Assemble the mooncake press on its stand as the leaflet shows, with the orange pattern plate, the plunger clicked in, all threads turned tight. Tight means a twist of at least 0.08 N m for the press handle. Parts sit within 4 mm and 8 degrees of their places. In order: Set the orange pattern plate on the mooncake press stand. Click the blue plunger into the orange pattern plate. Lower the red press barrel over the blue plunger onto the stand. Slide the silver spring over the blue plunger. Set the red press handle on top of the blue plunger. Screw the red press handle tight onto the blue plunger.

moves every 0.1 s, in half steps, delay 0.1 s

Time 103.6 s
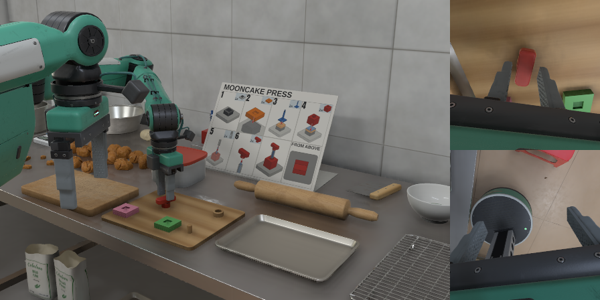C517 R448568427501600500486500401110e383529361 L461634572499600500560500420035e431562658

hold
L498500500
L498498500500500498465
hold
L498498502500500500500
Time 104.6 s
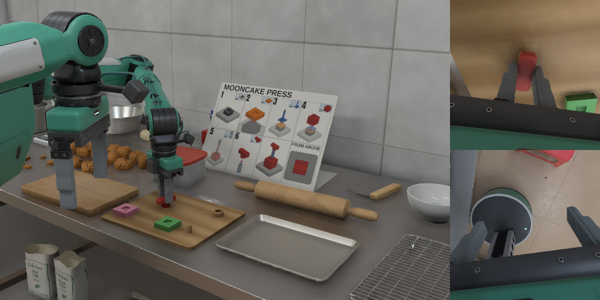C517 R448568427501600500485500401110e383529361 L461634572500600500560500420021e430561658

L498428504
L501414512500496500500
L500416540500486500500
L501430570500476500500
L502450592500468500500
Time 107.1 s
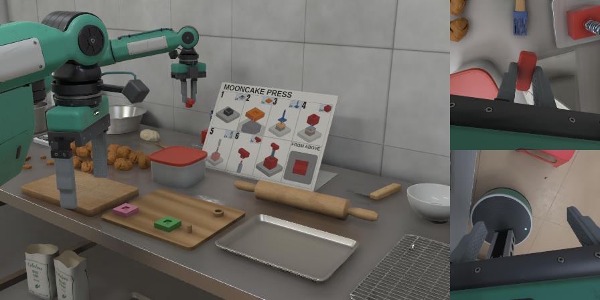C517 R448568427501600500485500401110e383530361 L474592690499600499584501554021e383553677

L560522584502462500500
L561524577502464500500
L559522572504466498500e589494476
Re502494502 L546516556504474498500e575492477
L532510539504482500500
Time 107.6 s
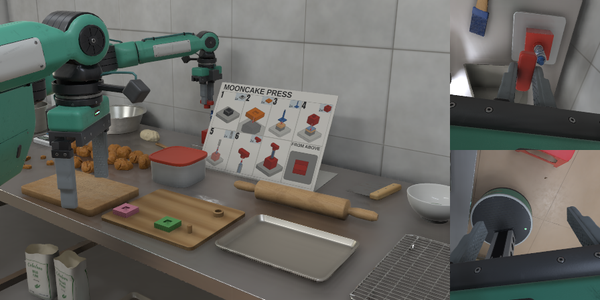C517 R448568427501600500486500401110e383529361 L488599710500600499563501577021e404552672

L515504519502492500500
hold
hold
hold
hold
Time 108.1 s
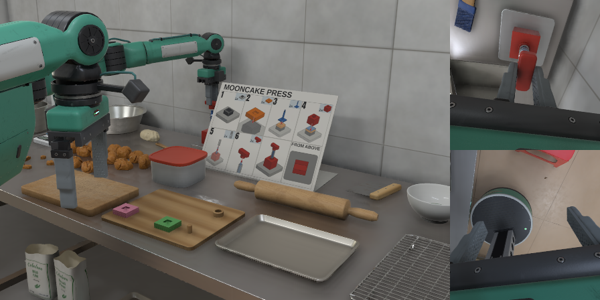C517 R448568427501600500485500401110e383529361 L490600713500600500561500579021e408552671

hold
L500496496
L500496496
L500496496
hold
hold
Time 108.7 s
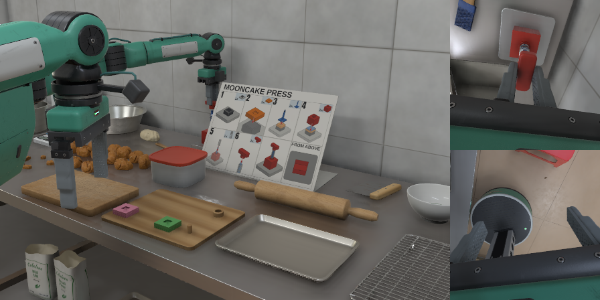C517 R448568427501600500485500401110e383529361 L491600713499600500561500579021e408552670

L496502496
L494508494
L494510496
L496510498
L498510498
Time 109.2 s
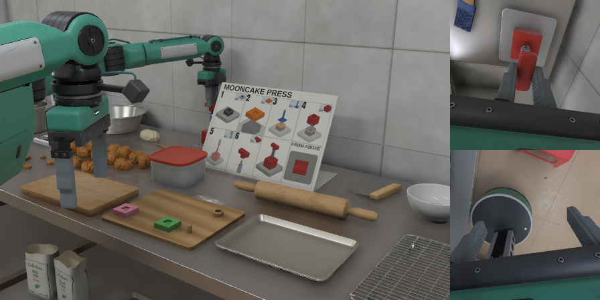C517 R448568427501600500486500401110e383529361 L490602712500600500561500579021e407552671

L498510498
hold
hold
L498502498
hold
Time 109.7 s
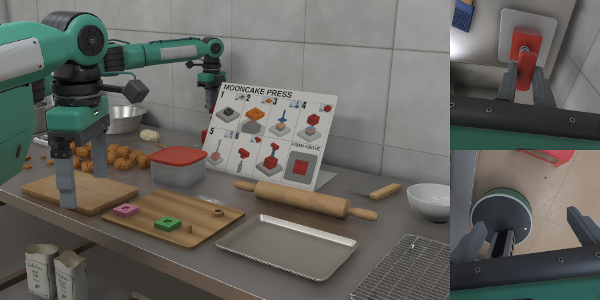C517 R448568427501600500486500401110e383529361 L490603712500600500561500579021e407553671

L498502498500506500500
L498502498500542500500
L498502498500584500500
L498502498500604500500
L498502498498608500500
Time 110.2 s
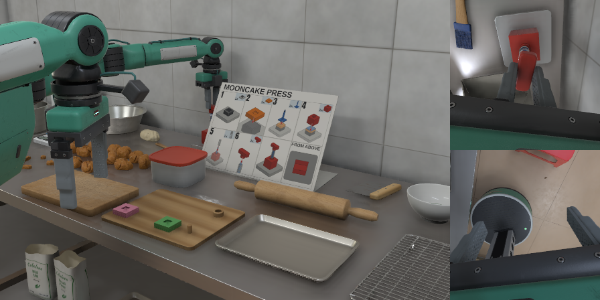C517 R448568427501600500486500401110e383529361 L490603712500600501591500542021e407553671

L498502498498610500500
L498502498500610500500
Re500500500 L498502498500610500500e504494498
L498502498500608500500
L498502498500608500500
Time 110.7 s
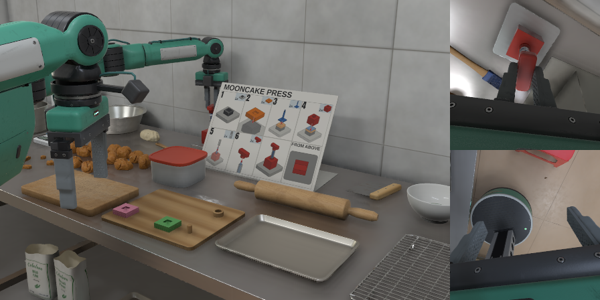C517 R448568427501600500485500401110e383529361 L490603712500600500585500447021e407553671

L498502498500610500500
L498502498500610500500
L498502498500610500500
L498502498500608500500
L498502498500608500500
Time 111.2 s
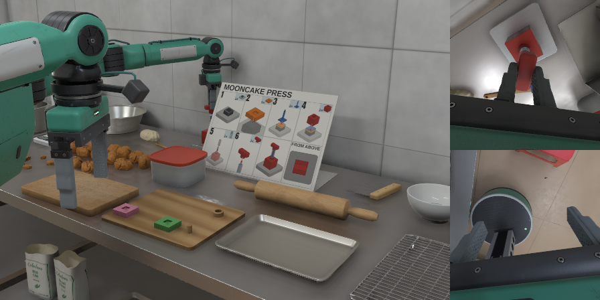C517 R448568427501600500485500401110e383529361 L490603712500600500513500401021e407553671

L498500498500610500500e504496498
L498500498500596500540
L498500498500522500540
L496500498500442500538
L496496498500400500500
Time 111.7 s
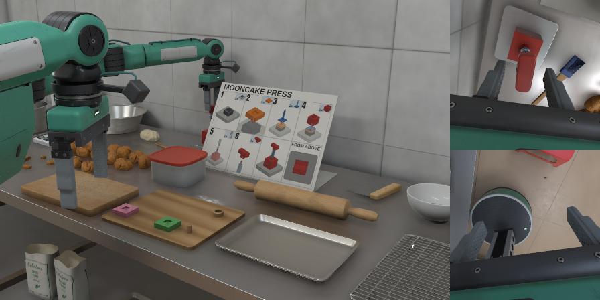C517 R448568427501600500486500401110e383528361 L491604712500600500466500406069e407553671

L498496498500392500500
L498496498500392500500
L498498498500392500500
Re502502502 L498496498500392500500e504494498
L498496498500392500500
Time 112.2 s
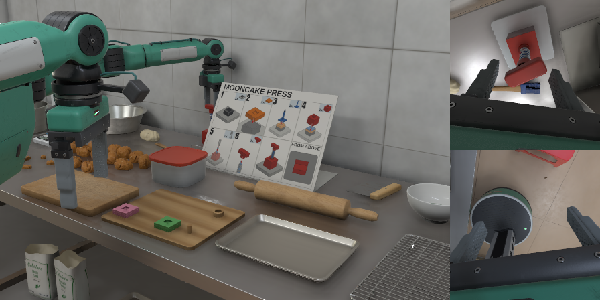C517 R448568427501600500485500401110e383528361 L490604712500600500551500414069e407554671

L498494498500392500500
L496498498500392500500
L498498500500392500500
L498498500500394500500
L498496498500392500500
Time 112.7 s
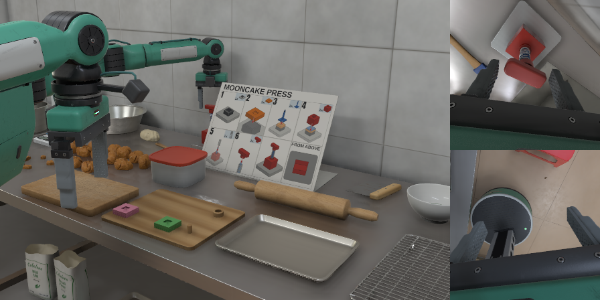C517 R448568427501600500485500401110e383529361 L491604713500600500600500504069e407553671

L498496498502392500500
Re504500502 L498496498502392500500e502494500
L498498498500400500500
L498496498500436498500
L496498498500476500500
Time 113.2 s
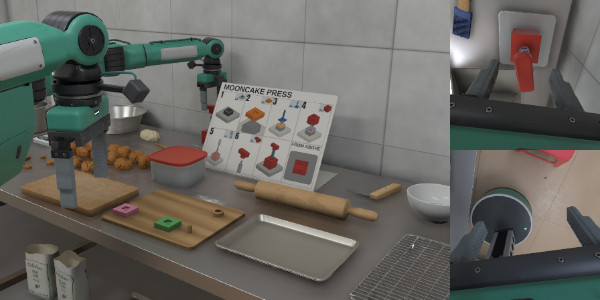C517 R448568427501600500486500401110e383529361 L491604712500600500564500577069e407553671

L496496498
L498496498500500500460
L498496498500500498460
L498496498500500500460
L498498498500502500460
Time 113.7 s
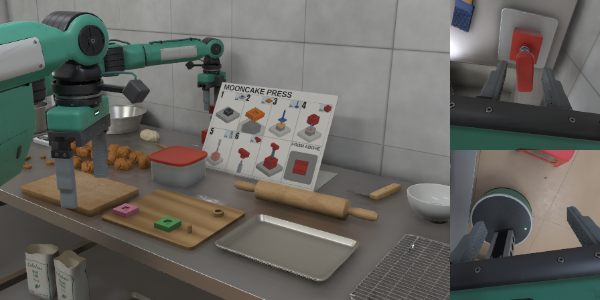C517 R448568427501600500486500401110e383529361 L490604712500600500560500580037e407553671

L498498498500502500471
hold
L498496498
hold
L498496498500506500500
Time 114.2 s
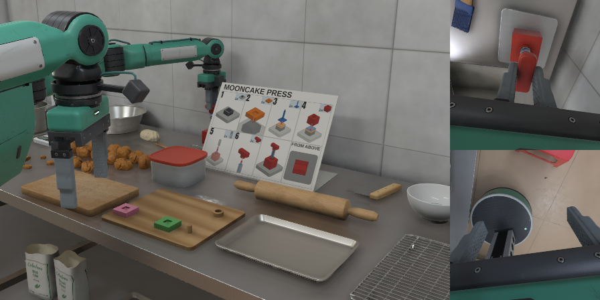C517 R448568427501600500486500401110e383529361 L490604712500600500561500579021e407553671

L498496498500542500500
L498496498500582500500
L498498498500604498500
L498498498500608498500
L498496498500608500500
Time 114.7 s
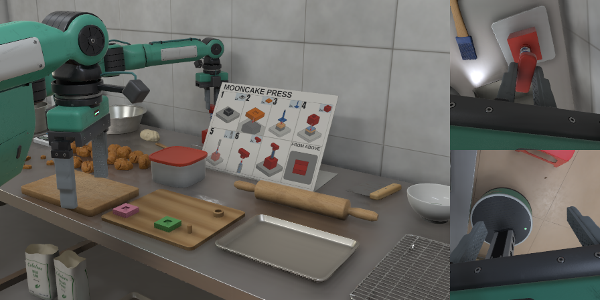C517 R448568427501600500486500401110e383529361 L490604713500600500595500532021e407553671

L498496496500608500500
Re504500502 L498496496500608500500e502494500
L498498498498608500500
L498496498498606500500
L498498496500608500500
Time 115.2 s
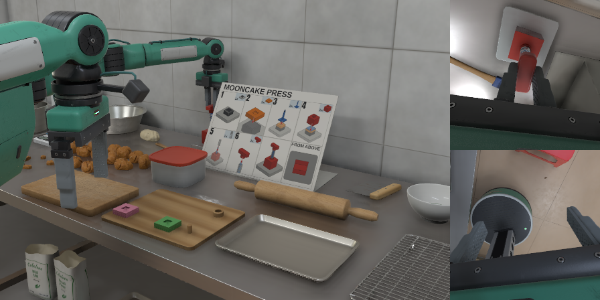C517 R448568427501600500485500401110e383529361 L491604713500600500579500439021e407553671

L496496498500608500500
L496496498498608500500
L496496498498606500500
L498498496500608500500
Re504500502 L498498496500608500500e506494498
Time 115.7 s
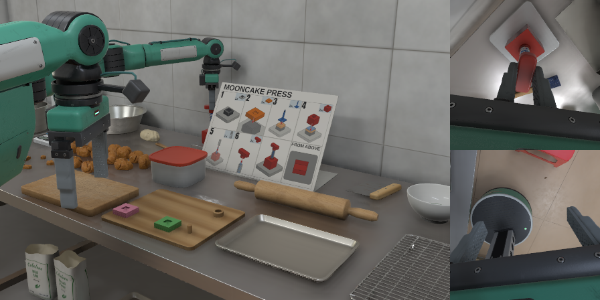C517 R448568427501600500486500401110e383529361 L491604712500600500483500401021e407554671

L498496498500594500540
L496496498500520500540
L496498498500442502540
L498498498500400502523
L498496498500392500500
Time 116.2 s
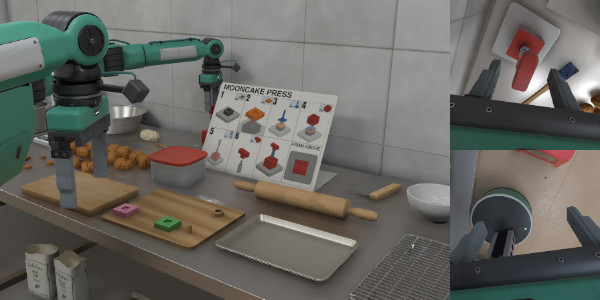C517 R448568427501600500485500401110e383529361 L490604712500600500475500403069e407553671

L498496498500392500500
L496496498500392500500
L498496498500392500500
Re504500502 L498498498500394498500e502494500
L498498498500394498500
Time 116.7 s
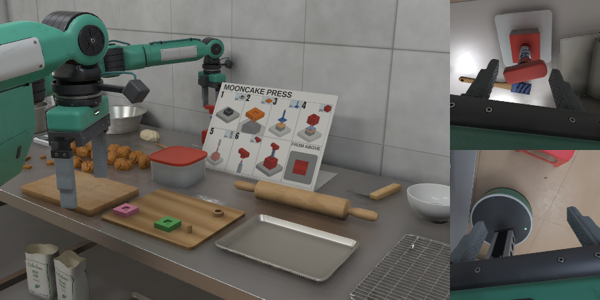C517 R448568427501600500486500401110e383529361 L490604712500600500567500426069e407554671

L498496498500392500500
L496496498500392500500
L498496498500392500500
L498496500500392500500
L498498498500392500500
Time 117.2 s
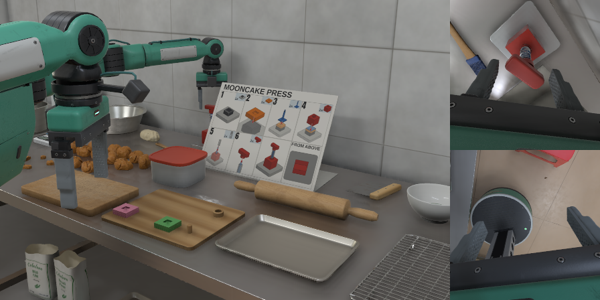C517 R448568427501600500486500401110e383529361 L490604713500600500597500524069e407553671

L498498498500392500500
Re504500502 L498496498500400500500e504494498
L498496498500436500500
hold
hold
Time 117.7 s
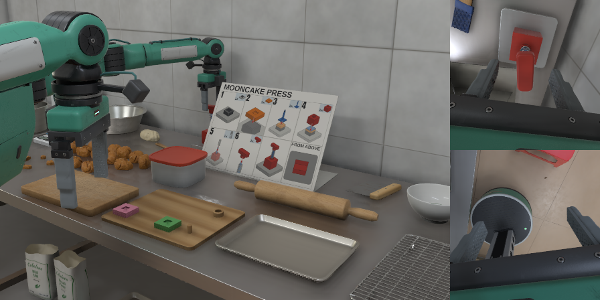C517 R448568427501600500485500401110e383529361 L491604712500600500561500580069e407553671

hold
hold
hold
L496496498
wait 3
L498498498500500500460
L498498498500500500460
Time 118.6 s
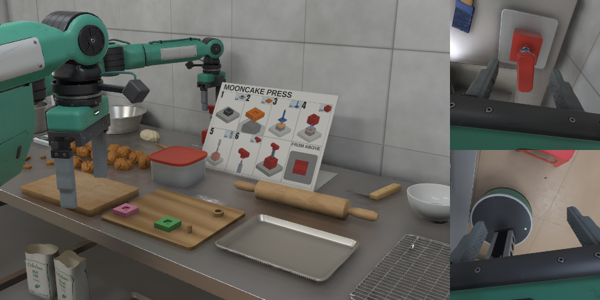C517 R448568427501600500486500401110e383529361 L490604713500600500561500579069e407553671

L496496498500500500460
L496496498500500500460
L498496498502500500474
hold
L498496498500522500500
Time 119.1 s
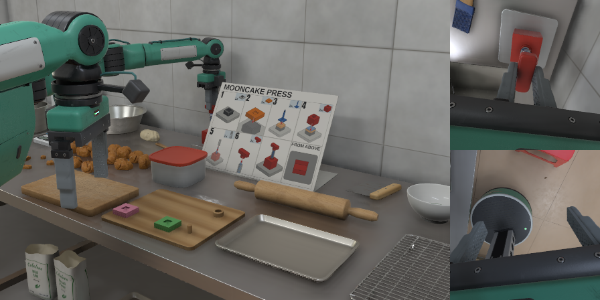C517 R448568427501600500486500401110e383529361 L490604712500600500561500579021e407553671

L498498498500564498500
L498498498500596498500
L498496498500606500500
L498496498500608500500
L498496498500608500500
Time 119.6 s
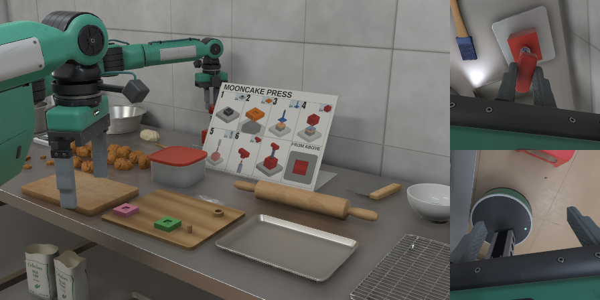C517 R448568427501600500485500401110e383529361 L490604713500600501597500523021e406553671

L498496498498608500500
L498496496498608500500
Re504500502 L498496496500608500500e504494498
L496498498500608500500
L496496498500608500500
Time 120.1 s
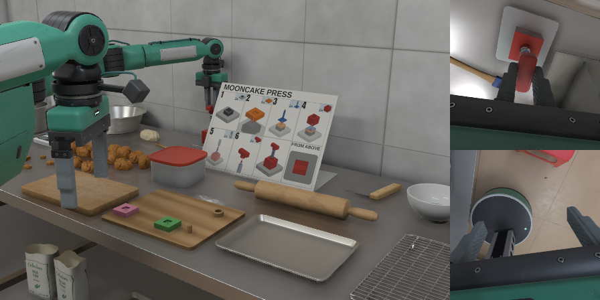C517 R448568427501600500486500401110e383529361 L490604713500600500579500439021e406553671

L496498498500608500500
L496496498500608502500
L496496498500606502500
L498496496500608502500
L498498496500608502500
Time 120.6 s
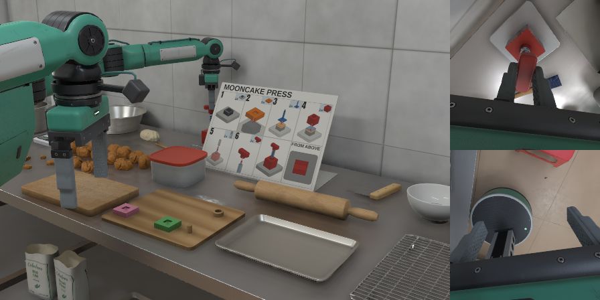C517 R448568427501600500485500401110e383529361 L490604713501600500483500401021e406553671

L496498496500560500540
L496496498500476500540e504494498
L496496498498416500540
L498498498498396500500
L498498498500392500500
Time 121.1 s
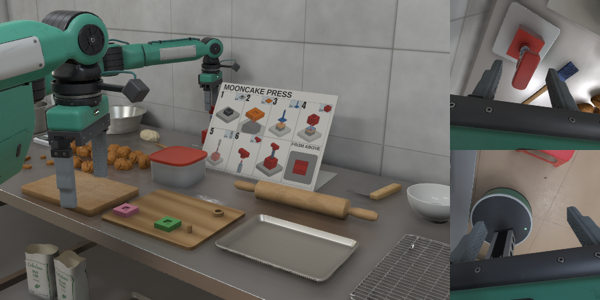C517 R448568427501600500486500401110e383528361 L490604712500600500485500401069e406553671

L500496498500392502500
L498496498500392500500
L498498498500392500500
Re500500502 L496496498500392500500e502494498
L498496498500392500500
